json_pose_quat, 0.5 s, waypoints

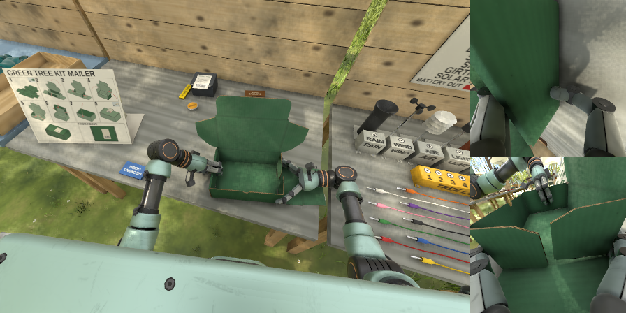R 455 -106 31, -4 98 -19, 99 1 -13, 126, tips 0 -92 134, 12 96 133, -12 97 132. L 462 122 25, 20 -58 -79, 12 81 -57, 9, tips 0 12 125, 12 -15 131, -12 -13 132. Base. Head 7 56. Camera 123 8 660, 55 7 -83, 12 -99 0
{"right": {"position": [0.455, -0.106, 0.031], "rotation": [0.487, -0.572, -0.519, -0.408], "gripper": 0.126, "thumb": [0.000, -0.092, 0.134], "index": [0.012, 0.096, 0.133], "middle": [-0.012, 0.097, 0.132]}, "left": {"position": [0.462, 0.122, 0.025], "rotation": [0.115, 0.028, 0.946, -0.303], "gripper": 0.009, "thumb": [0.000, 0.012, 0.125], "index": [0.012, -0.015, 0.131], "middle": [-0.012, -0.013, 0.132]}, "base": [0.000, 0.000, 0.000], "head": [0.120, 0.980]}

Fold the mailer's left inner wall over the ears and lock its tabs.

{"right": {"position": [0.455, -0.105, 0.032], "rotation": [0.489, -0.572, -0.518, -0.407], "thumb": [0.000, -0.088, 0.136], "index": [0.012, 0.089, 0.138], "middle": [-0.012, 0.096, 0.132]}, "left": {"position": [0.463, 0.120, 0.017], "rotation": [0.119, 0.015, 0.976, -0.181], "gripper": 0.000, "thumb": [0.000, 0.000, 0.119], "index": [0.012, -0.002, 0.125], "middle": [-0.012, -0.002, 0.124]}, "head": [0.118, 0.980]}
